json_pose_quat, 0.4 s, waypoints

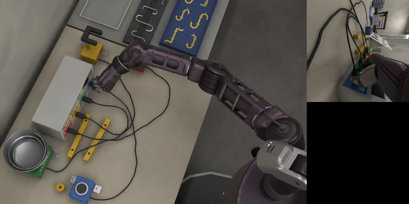R 662 -73 47, 68 25 -69, -35 94 -1, 3, tips 17 29 104, 13 50 106, 6 37 53, -8 36 47, -19 35 43. Base. Camera 255 343 1373, 15 -34 -93, -83 -56 7
{"arm": {"position": [0.662, -0.073, 0.047], "rotation": [0.390, -0.167, 0.903, 0.066], "gripper": 0.003, "thumb": [0.017, 0.029, 0.104], "index": [0.013, 0.050, 0.106], "middle": [0.006, 0.037, 0.053], "ring": [-0.008, 0.036, 0.047], "little": [-0.019, 0.035, 0.043]}, "base": [0.000, 0.000, 0.000]}

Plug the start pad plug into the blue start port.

{"arm": {"position": [0.662, -0.074, 0.052], "rotation": [0.391, -0.166, 0.903, 0.066], "gripper": 0.005, "thumb": [0.016, 0.026, 0.104], "index": [0.012, 0.053, 0.106], "middle": [0.006, 0.038, 0.054], "ring": [-0.008, 0.036, 0.048], "little": [-0.018, 0.034, 0.045]}}
